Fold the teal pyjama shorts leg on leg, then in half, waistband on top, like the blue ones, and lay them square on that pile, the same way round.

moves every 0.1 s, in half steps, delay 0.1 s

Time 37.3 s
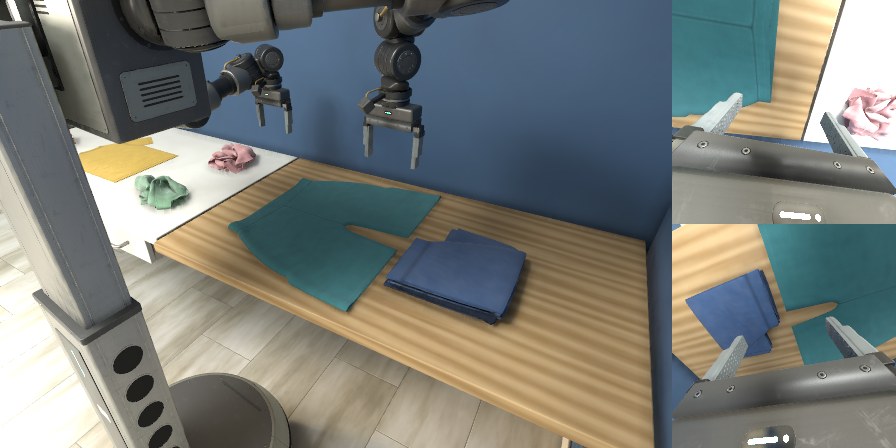C532 R529594465500600500420500561110e545501412 L449611573500600500420500561110e399578520

hold
R498502494500498500500
R493508484500496500500
R486516469500492500500
R482522453500488500500
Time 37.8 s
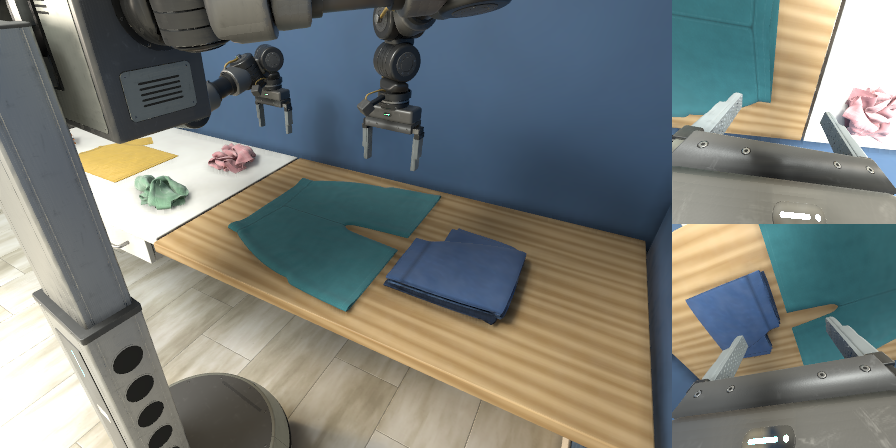C532 R529595463500600500419500559110e546502411 L449611573500600500420500561110e399578520

R477528439500484500500
R472532427500482500500
R468536421500482500500
R468536421500480500500
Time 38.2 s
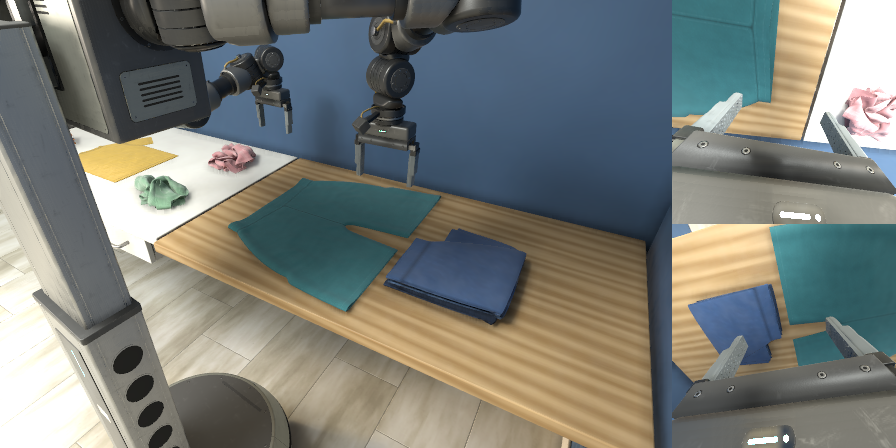C532 R524601451500600500414500550110e546506403 L449611573500600500420500561110e399578520

R468536421500480500500e499520442
R470536423500480500500
R470534427500482500500
R473530433500482500500
